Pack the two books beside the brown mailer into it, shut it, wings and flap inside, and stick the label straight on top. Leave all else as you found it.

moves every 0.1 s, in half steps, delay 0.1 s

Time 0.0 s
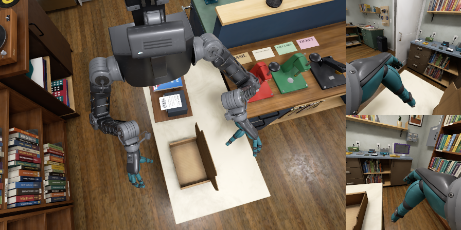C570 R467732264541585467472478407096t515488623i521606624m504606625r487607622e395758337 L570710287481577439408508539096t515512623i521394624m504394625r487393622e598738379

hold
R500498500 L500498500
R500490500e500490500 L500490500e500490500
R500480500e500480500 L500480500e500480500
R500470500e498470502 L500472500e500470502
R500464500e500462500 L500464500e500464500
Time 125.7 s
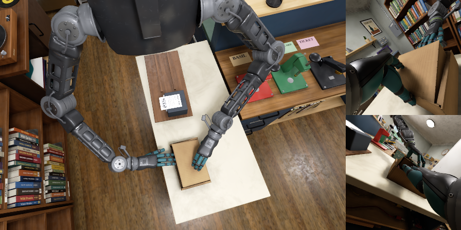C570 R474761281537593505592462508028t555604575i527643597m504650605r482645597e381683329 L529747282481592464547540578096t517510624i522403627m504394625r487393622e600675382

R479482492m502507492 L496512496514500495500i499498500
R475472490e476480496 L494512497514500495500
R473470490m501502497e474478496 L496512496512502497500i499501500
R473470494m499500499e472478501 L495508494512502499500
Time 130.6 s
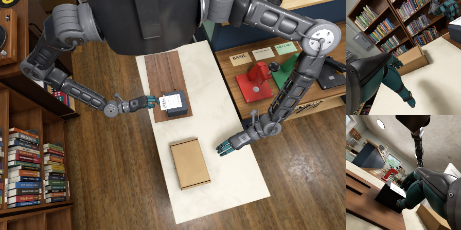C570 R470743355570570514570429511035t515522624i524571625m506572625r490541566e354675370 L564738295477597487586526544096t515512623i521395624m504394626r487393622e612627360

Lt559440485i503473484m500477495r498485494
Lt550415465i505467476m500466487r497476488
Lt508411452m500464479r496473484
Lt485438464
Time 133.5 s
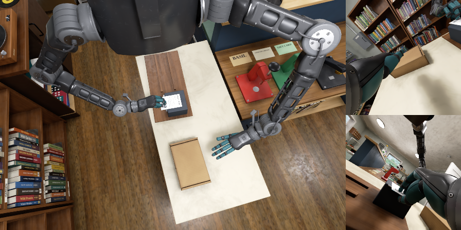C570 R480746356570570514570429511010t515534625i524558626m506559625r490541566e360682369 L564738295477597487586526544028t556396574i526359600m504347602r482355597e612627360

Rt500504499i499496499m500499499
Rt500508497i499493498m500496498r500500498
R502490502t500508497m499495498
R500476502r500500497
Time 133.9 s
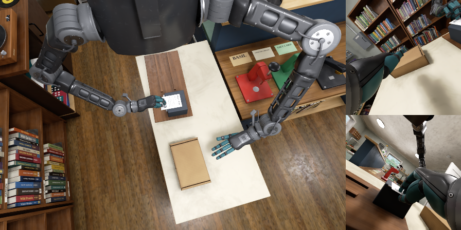C570 R480746356570570514570429511008t515536625i524557626m506559625r490541566e360682369 L564738295477597487586526544028t556396574i526359600m504347602r482355597e612627360

R498464500i499494498
R494454499t501504499m500498500
R484442495t502505499i499495499r500500499
R475432494t502505498m500497499r500500499e460452483
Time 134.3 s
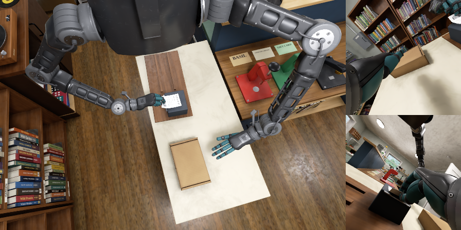C570 R480739356570571514570429511000t515541623i523552624m506555624r490541563e357678368 L564738295477597487586526544028t556396574i526359600m504347602r482355597e612627360

R473426488500500498500t502507498i500495499m500496498r500500498e460446480
R476424478t501508497i499494498m500495498
R498440456500498498500t501510497
R526464429t501511496i498494497m500495497
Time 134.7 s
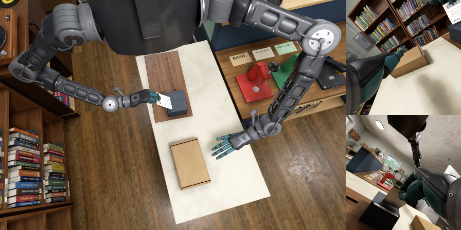C570 R474722352570570513569429511000t515541623i523552625m506554624r490541561e349667362 L564738295477597487586526544028t556396574i526359600m504347602r482355597e612627360

R548484411500498500500t502512496i499493497m500494497r500501499
R556496407500498500500t502513495i499492497e551544437
R558502404500498500500t502514495m499493497e556542435
R560504404500498500500t502515494i498491496r500500499e563540436
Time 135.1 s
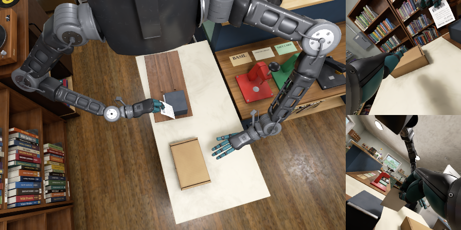C570 R482719336570570514569429512000t515541623i524551625m507553624r490541561e355673353 L564738295477597487586526544028t556396574i526359600m504347602r482355597e612627360

R560504404500498500500t502516494i497491496m499492496e565536438
R558502404t502518493i497490496m499491495e567530440
R558502404500498500500e571524441
R558502404t503519491i497489495m499490494r500500499e575518441
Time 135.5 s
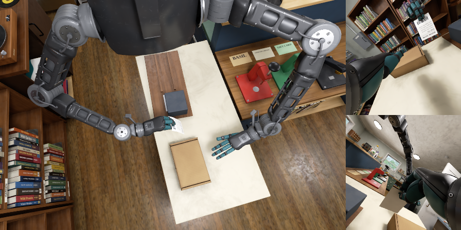C570 R495720316570570516569429513000t515542623i524551625m506553624r490541560e369681340 L564738295477597487586526544028t556396574i526359600m504347602r482355597e612627360

R558502404498498500500t503521491i496488495m500489494
R558502406
R558502408t504522490i497487494m499488494r500501499
R556504411500498502500t504523489i498485493e588496448
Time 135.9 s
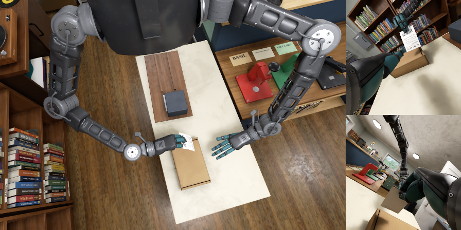C570 R507721295570570517568429515000t515542623i522552625m508552623r490541559e386684328 L564738295477597487586526544028t556396574i526359600m504347602r482355597e612627360

R547502421t504525488m497488493e578490453
R537500438e561488466
R521502466t504527487m499487492r500500499
Rt504528486i494486493m498486492
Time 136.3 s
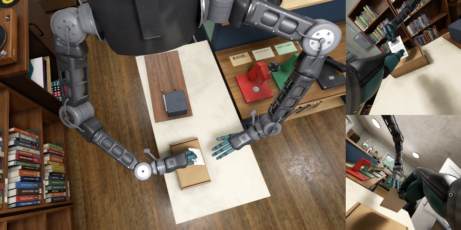C570 R517721279569570517569429515000t516542623i525550625m506552624r490542558e402683318 L565738295477597487586526544028t556396574i526359600m504347602r482355597e612627360

hold
Rt504530484i493485492m500486491
hold
R498512498502502500500t504532483m497484490r500501499 L494508499
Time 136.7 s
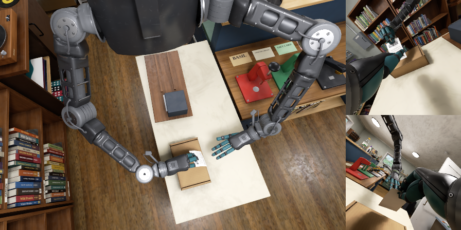C570 R518721277569571517569429515000t517541624i527549625m508552624r490542557e404683318 L564738295477597487586526544028t556396574i526359600m504347602r482355597e612627360

R494530497506504501500t504533482i492484492m498484489 L484518495e498520500
R486540495508504501500 L475524492e496532496
R481542494506504501500 L477524492e496532498
R475540492504502502500 L477524492e496532500
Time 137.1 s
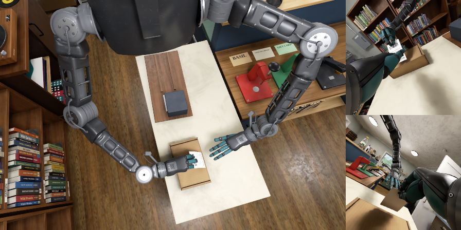C570 R515727277569570518570429511000t515542623i525550625m505552623r490543556e405684320 L561742294477597488586526544028t556396574i526359600m504347602r482355597e612633359

R471538493t506532482i494482490 L477524492498502500500e494532499
R469538493 L475524492e491532495
R473540494 L475522492e491530495
R479538494 L477524492e489528491
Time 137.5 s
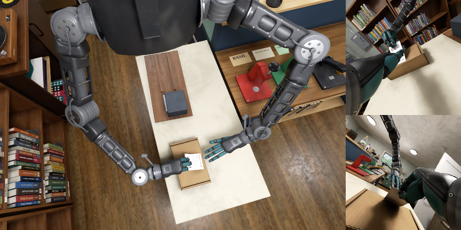C570 R510734275569570519570429509000t515542623i523551625m505551623r490543556e406685321 L557746292477597487587526543028t556396574i526359600m504347602r482355597e610638359

R482536496 L477524494e489524491
R486532495 L473528492e485528485
R492532499 L469536493e480532482
R496522500 L477538494e481532486
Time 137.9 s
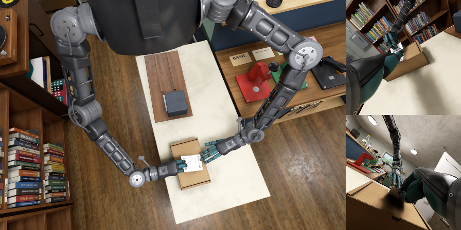C570 R506743274569570519570429509000t516542623i523551625m505551623r490543556e409686321 L551753291477597488587526543028t556396574i526359600m504347602r482355597e607645355

R498508500 L492530499e487526493
L502526502e492520499
L504524502e492520497
L504518502m500501502e494514499
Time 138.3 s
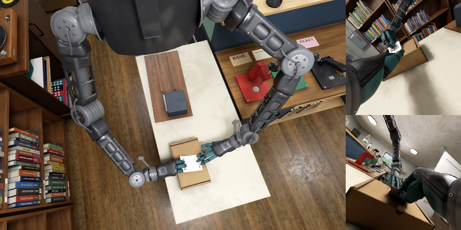C570 R505745274568570519570429509000t516542623i523551625m505551623r490543556e410687321 L549759290477596487586527543030t556396574i527357598m504346600r482355597e604650354

L502514502m500501502r500501501e496508498
Lr500501502e498502496
Rt505531483i495480490 Li500501500m500503504
Li499504503r500502503
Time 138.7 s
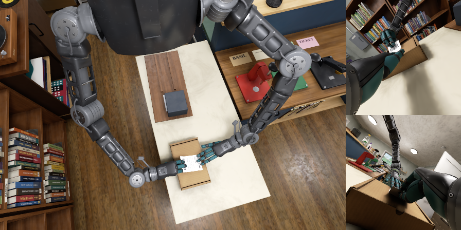C570 R505745274568570519570429510000t516542623i523551625m505551623r490543556e409687321 L549760290475596486586529542031t556396574i527356596m505344599r483354596e604651355

L504496504i500501500
L510480505i499504503m499503504r499501502
R504492502 L521466506i500500497r499502502
R508478503 L527454508m499502501r500501500
